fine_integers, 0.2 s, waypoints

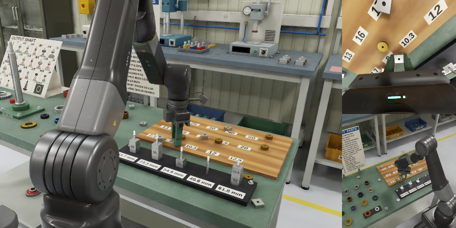R 540 55 19, 0 0 -100, -66 -75 0, 23. Base. Camera -254 -365 468, 81 45 -37, 50 -87 2
54022,5479,1901,-29397,11053,43,2349,0,0,0

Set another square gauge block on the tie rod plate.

52392,3109,4426,-30036,9203,46,48,5,3,-3
